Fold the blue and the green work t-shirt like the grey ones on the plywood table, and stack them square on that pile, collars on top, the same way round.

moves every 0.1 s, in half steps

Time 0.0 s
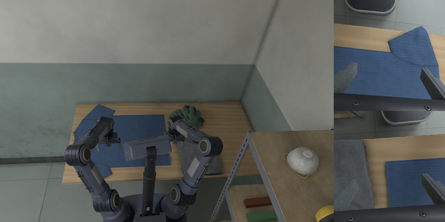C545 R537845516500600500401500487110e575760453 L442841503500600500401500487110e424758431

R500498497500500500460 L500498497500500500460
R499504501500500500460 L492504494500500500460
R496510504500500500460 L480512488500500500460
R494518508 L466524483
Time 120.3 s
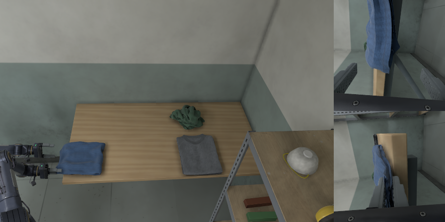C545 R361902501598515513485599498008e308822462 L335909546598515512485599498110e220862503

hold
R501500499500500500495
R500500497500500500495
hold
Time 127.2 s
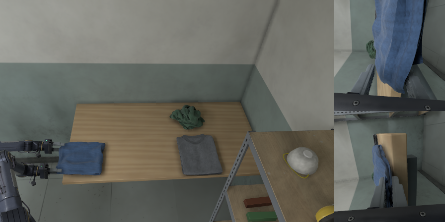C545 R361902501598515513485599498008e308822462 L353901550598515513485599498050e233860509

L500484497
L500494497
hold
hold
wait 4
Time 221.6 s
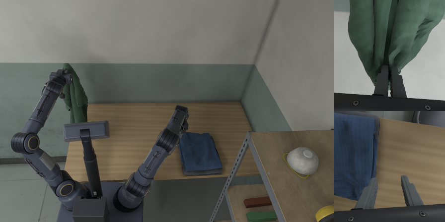C545 R545842534500600500405500468040e523762462 L375752575498522598400500497004e363757443

L500500497
L509510497500500500500
L518522499497502500500
L528534500496502501500
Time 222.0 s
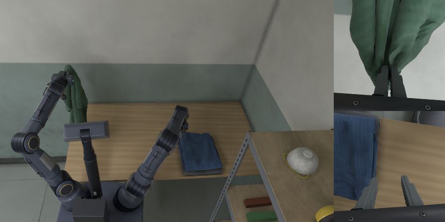C545 R545842534500600500405500468040e523762462 L377755576498523597400500498004e363757443

L535544502494504500500
L545554503494506500500
L548558504494506500500
L551562504494506500500
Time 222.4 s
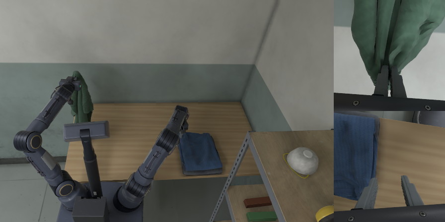C545 R545842534500600500405500468040e523762462 L388768577502527596400500502004e365756445

L551562504494506500500
L551560504493508501500
L552558502493508501500
L552556502493506498500
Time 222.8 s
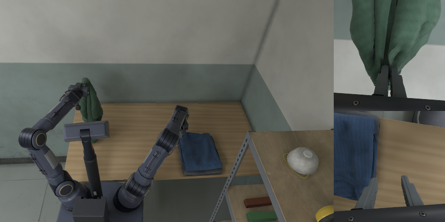C545 R545842534500600500405500468040e523762462 L399781578507532594400500508004e370756448

L555558502493508498500
L555558505493508501500
L555558505493508501500
L555556502493508501500
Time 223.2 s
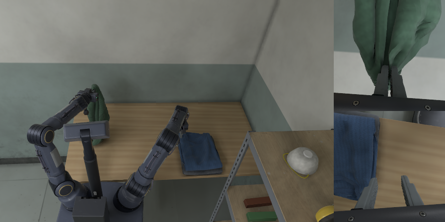C545 R545842534500600500405500468040e523762462 L411794580512537592401500513004e377755453

L557554501493510501500
L558554502493510501500
L555554502493508501500
L557554501493508501500
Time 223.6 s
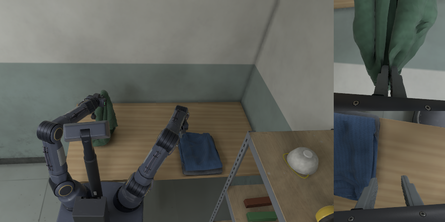C545 R545842534500600500405500468040e523762462 L424806581517543589402499520004e386755459

L559556501493510501500
L558554502493510501500
L557552501493510501500
L559554501493510501500
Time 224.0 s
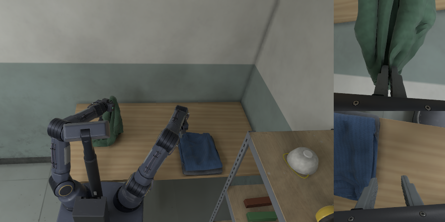C545 R545842534500600500405500468040e523762462 L437818582523548585404499526004e395757465

L558552502493510501500
L557552501493510501500
L557552501493510501500
L557550501494510500500
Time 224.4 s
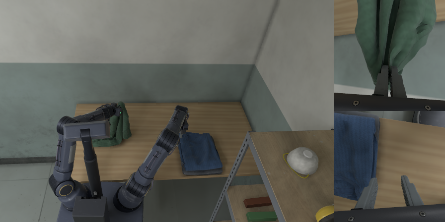C545 R545842534500600500405500468040e523762462 L450830583528553580406500533004e403760472

L555552502496508501500
L558552499494508503500
L561552499494510503500
L554550501496510501500
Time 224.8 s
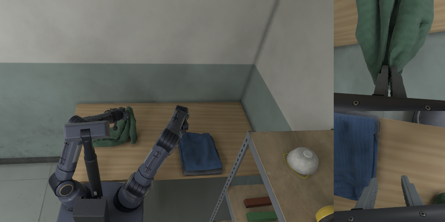C545 R545842534500600500405500468040e523762462 L462841584532557576408500539004e412766479

L557552498494510500500
L559552498494510503500
L559552498494508503500
L558550497496508501500
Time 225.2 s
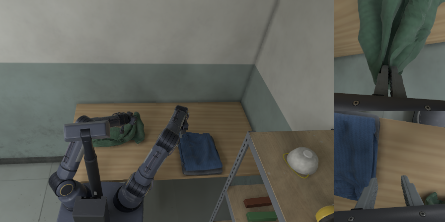C545 R545842534500600500405500468040e523762462 L475853584536560571411500545004e419773486

L558550497496510501500
L558552497494510503500
L558552497494510503500
L558550497496510501500
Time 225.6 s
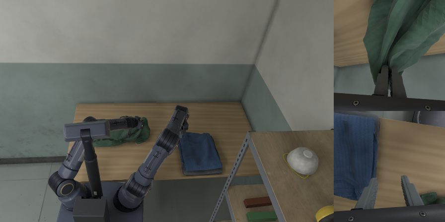C545 R545842534500600500405500468040e523762462 L488864584539564566414500551004e424781493

L557548495496508501500
L558548494496508501500
L561550494497510503500
L559550495497510503500
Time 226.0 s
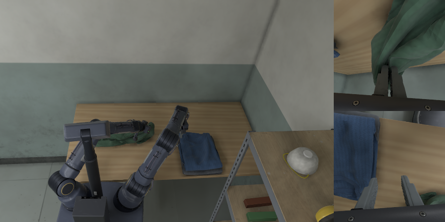C545 R545842534500600500405500468040e523762462 L501876583542567562417500556004e429792499

L558548494496510501500
L554544495496508501500
L548538495497506503500
L538530493499506501500
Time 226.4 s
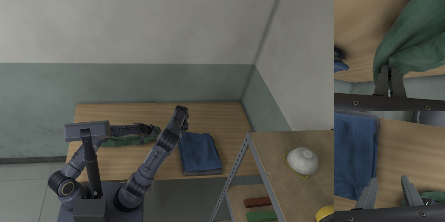C545 R545842534500600500405500468040e523762462 L513885582543570557420500560004e434805505

L528522495499506501500
L514510497
hold
hold
hold
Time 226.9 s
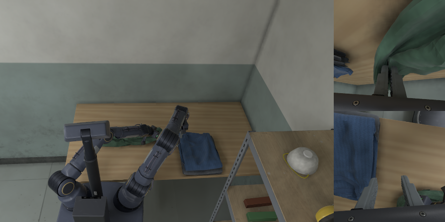C545 R545842534500600500405500468040e523762462 L516887582544570556421500562004e435810506

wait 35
L497498497500500500540
L497498497500500500540
L499498499501500499540
L499498499501500499540
L497498497500500500540
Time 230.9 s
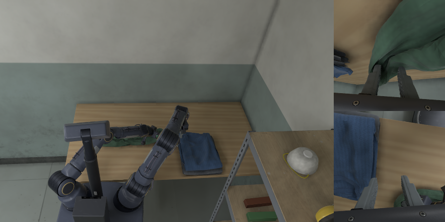C545 R545842534500600500405500468040e523762462 L516888582544570556421500562036e435810506

L497496497500500500540
L499496499500500500527
L499498499
hold
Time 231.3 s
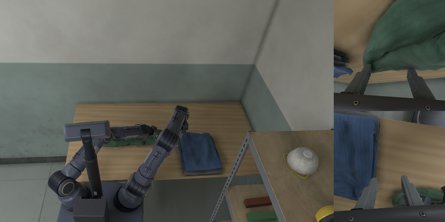C545 R545842534500600500405500468040e523762462 L516887582544570556421500562069e435810506

hold
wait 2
L496492496
L492476486497500503500
L486458477493502504500
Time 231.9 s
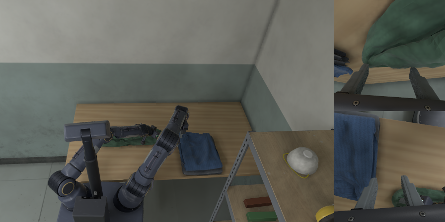C545 R545842534500600500405500468040e523762462 L515886581543571556421500562070e434808506

L476440470491502506500
L461434471489502508500
L441434477484502513500
L420442486483504514500
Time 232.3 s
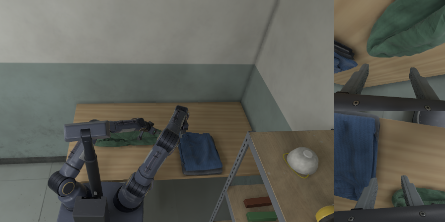C545 R545842534500600500405500468040e523762462 L507873576539578549422500563070e425796505

L410450490483506514500
L401456493483508514500
L400464492484510513500e419478512
L395468493486510514500e416482509
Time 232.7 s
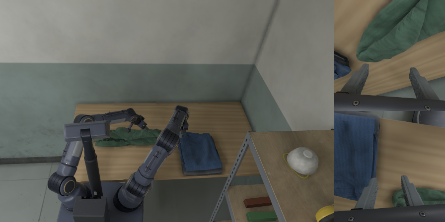C545 R545842534500600500405500468040e523762462 L487863574534586537426500567070e408789507

L397472491487510513500
L394476494487512513500
L391482494487512513500
L393486493486512514500
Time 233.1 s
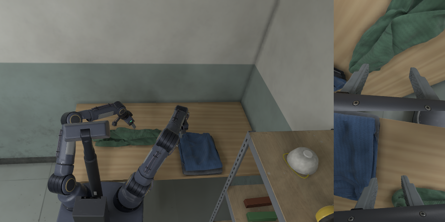C545 R545842534500600500405500468040e523762462 L465859573528592526432500573070e392785507

L391490494487512515500
L391498494487512515500
L394504494487512515500
L394510494488514517500
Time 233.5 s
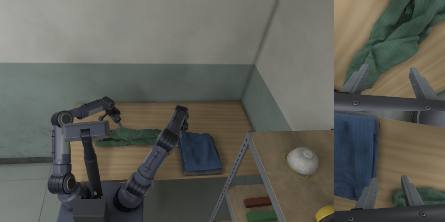C545 R545842534500600500405500468040e523762462 L443858572520597515439500579070e381784505

L391516497490516518500
L391522497490516518500
L393528498488516517500
L395534499490518518500
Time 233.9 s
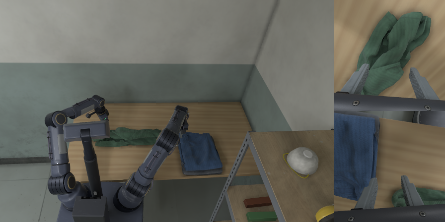C545 R545842534500600500405500468040e523762462 L423862572510599507447499585070e373785505

L401538499491518517500e470522509
L404540499491518517500e470524509
L411540500493516515500
L428536500494514514500
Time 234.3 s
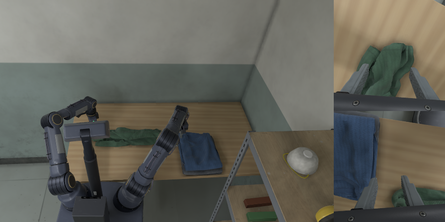C545 R545842534500600500405500468040e523762462 L399871572497600499461500592070e367789506

L443530499496510510500
L462520498498506507500
L482510498
L496502499
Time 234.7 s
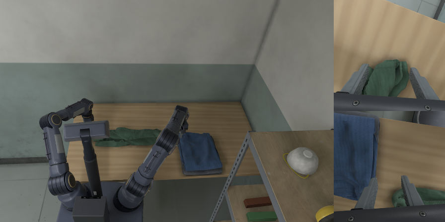C545 R545842534500600500405500468040e523762462 L391876572491600497466500594070e365791507

L499498499500500500500
hold
hold
L497502500501502496500
L494508500503504489500
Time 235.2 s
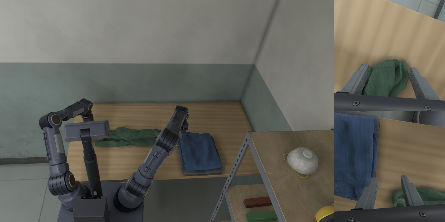C545 R545842534500600500405500468040e523762462 L391877573493600497467500594070e364791507

L489512500505504482500
L486514500507504476500
L483518503509506472500
L483520503507508470500
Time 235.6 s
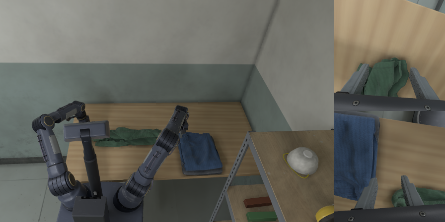C545 R545842534500600500405500468040e523762462 L388881573511599502471501596070e355793504

L483522503507508470500
L483520503509506469500
L482520501509506469500
L482520501509508469500
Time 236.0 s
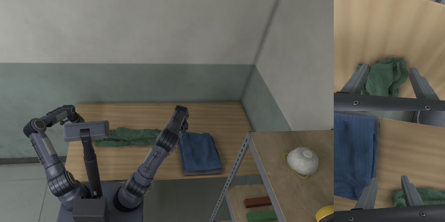C545 R545842534500600500405500468040e523762462 L384885574533594507476501597070e344799501

L483520503509508472500
L486516503507506476500
L490512501506504480500
L492508500504502485500
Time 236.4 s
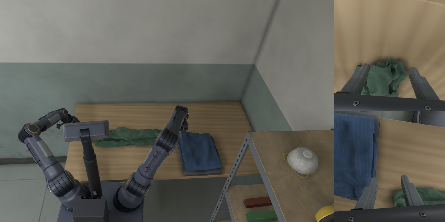C545 R545842534500600500405500468040e523762462 L381889575549587510480500598070e335808498

L496504499
hold
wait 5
L501500499
hold
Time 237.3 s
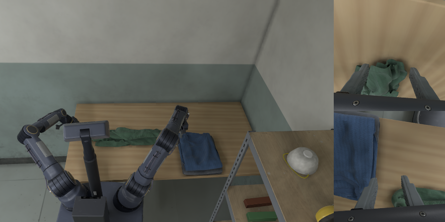C545 R545842534500600500405500468040e523762462 L381889575551586510480500598070e333810498

hold
hold
L504498499500500503466
L509498497498496507500
L513498499496494513500
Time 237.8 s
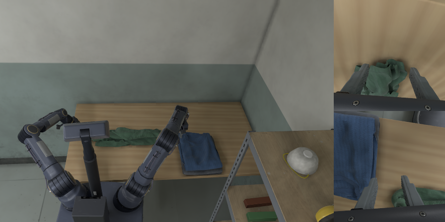C545 R545842534500600500405500468040e523762462 L382889575549587510479500598064e334809498

R500498497 L514498497495492518500
L518500499495492521500
L523500497494490523500
L527502499494490523500
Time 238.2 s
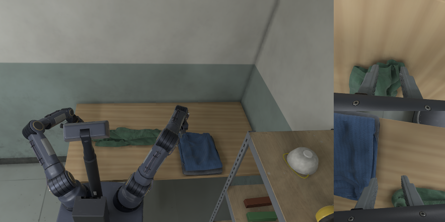C545 R545842534500600500405500468040e523762462 L386890575535593509473501596036e342803502

L531504498494490523500
L540510498494492520500
L545514498496494515500
L540522498497496508500e532512524
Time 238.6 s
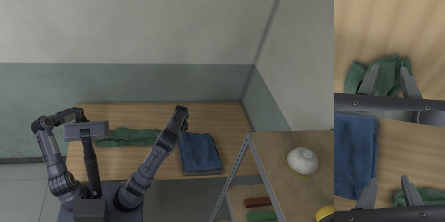C545 R545842534500600500405500468040e523762462 L394892575520598507467500594036e353799507

L531528498
L521526499
L516522499
hold
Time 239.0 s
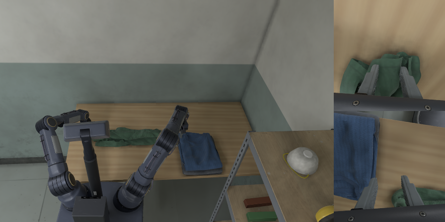C545 R545842534500600500405500468040e523762462 L399898575519598506466500594036e356802510

L501502499
hold
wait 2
L500506497
L501518499
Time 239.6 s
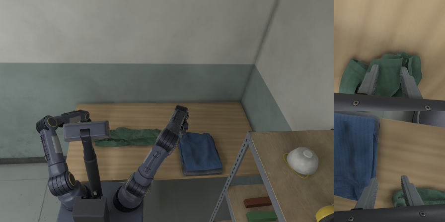C545 R545842534500600500405500468040e523762462 L399898575519598507466500594036e356803510

L500520500
L500512500
L500504497
L500502497
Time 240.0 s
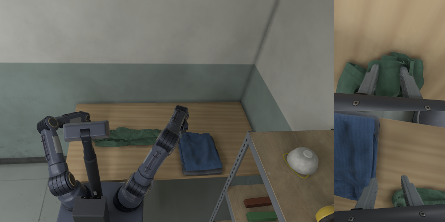C545 R545842534500600500405500468040e523762462 L400902575519598506466500594036e357804511

L500502497
L500504500
hold
L501502499
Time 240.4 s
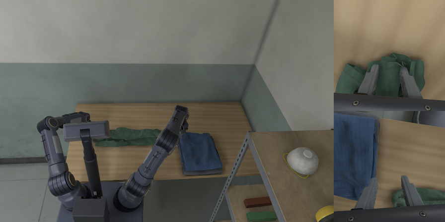C545 R545842534500600500405500468040e523762462 L400903575519598506466500594036e357805512

L501502499
L500504497
hold
L499502499
